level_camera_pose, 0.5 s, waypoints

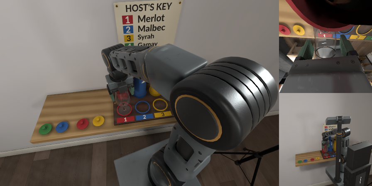R -78 444 364, 1 100 -1, 91 0 41, 77. Base. Camera 592, 0 77 64, 100 0 0
R481611341501600499591500541077 B500500500

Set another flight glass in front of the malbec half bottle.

R493596344501600499591500541077
